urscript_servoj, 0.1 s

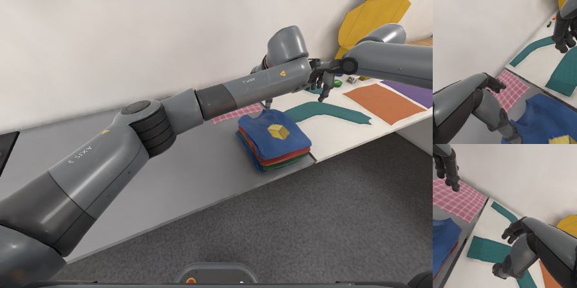R joints 94 84 -100 96 89 -42 28, 670 -362 936, 0 -1 -100, 99 13 0, 57, tips 17 10 123, 27 83 124, 6 83 125, -16 83 121. L joints 83 3 -60 63 37 -90 76, 645 -164 940, 1 1 -100, -99 -13 -1, 96, tips 17 13 122, 29 -105 124, 6 -107 125, -18 -106 121. Torso joints 542. Base. Head 0 50. Camera 120 -4 1293, 65 0 -76, 0 -100 0
servoj([1.6371, 1.4621, -1.7381, 1.6706, 1.5498, -0.7326, 0.4883]) # right
rq_move(105) # right
set_thumb([0.017, 0.010, 0.123]) # right
set_index([0.027, 0.083, 0.124]) # right
set_middle([0.006, 0.083, 0.125]) # right
set_ring([-0.016, 0.083, 0.121]) # right
servoj([1.4470, 0.0576, -1.0465, 1.0945, 0.6517, -1.5676, 1.3304]) # left
rq_move(0) # left
set_thumb([0.017, 0.013, 0.122]) # left
set_index([0.029, -0.105, 0.124]) # left
set_middle([0.006, -0.107, 0.125]) # left
set_ring([-0.018, -0.106, 0.121]) # left
set_torso([0.542])
set_base([0.000, 0.000, 0.0000])
set_head([0.0005, 0.8729])

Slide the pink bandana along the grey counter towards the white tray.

servoj([1.6385, 1.4478, -1.7379, 1.6598, 1.5479, -0.7403, 0.4911]) # right
set_ring([-0.016, 0.084, 0.121]) # right
servoj([1.4438, 0.0615, -1.0452, 1.0924, 0.6530, -1.5636, 1.3267]) # left
set_index([0.029, -0.106, 0.123]) # left
set_middle([0.006, -0.107, 0.124]) # left
set_ring([-0.018, -0.107, 0.121]) # left
set_base([0.030, 0.001, 0.0835])
set_head([0.0007, 0.8713])
